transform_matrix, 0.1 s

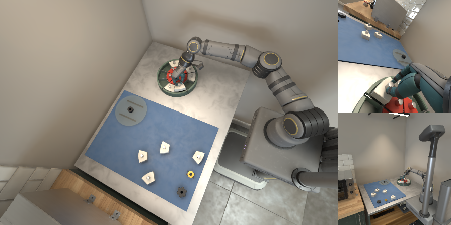R 596 -60 92, -12 13 -98, 65 76 2, 3, tips 13 28 105, 13 51 105, 6 37 56. Base. Camera 374 345 855, 24 -28 -93, -90 -43 -10
matrix: -0.748 0.652 -0.122 0.596 0.639 0.757 0.134 -0.060 0.180 0.022 -0.983 0.092; gripper: 0.003; thumb: 0.013 0.028 0.105; index: 0.013 0.051 0.105; middle: 0.006 0.037 0.056
base: 0.000 0.000 0.000

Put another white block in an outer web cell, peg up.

matrix: -0.749 0.652 -0.123 0.596 0.638 0.758 0.135 -0.060 0.181 0.023 -0.983 0.084; gripper: 0.000; thumb: 0.014 0.036 0.103; index: 0.014 0.043 0.103
